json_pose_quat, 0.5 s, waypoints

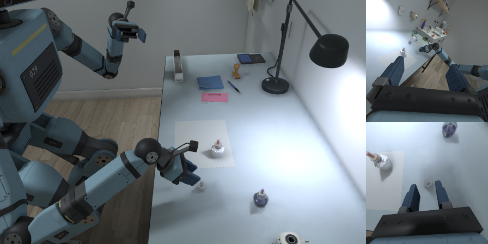R 670 -355 76, 70 11 -71, 16 -99 0, 37. L 451 139 340, 46 -88 -7, -84 -46 27, 94. Camera 664 -948 739, -2 79 -61, 100 -1 -4
{"right": {"position": [0.670, -0.355, 0.076], "rotation": [0.029, -0.922, -0.074, -0.380], "gripper": 0.037}, "left": {"position": [0.451, 0.139, 0.340], "rotation": [0.430, 0.673, -0.288, 0.529], "gripper": 0.094}}

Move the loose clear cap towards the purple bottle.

{"right": {"position": [0.703, -0.350, 0.042], "rotation": [0.029, -0.921, -0.073, -0.381], "gripper": 0.028}}
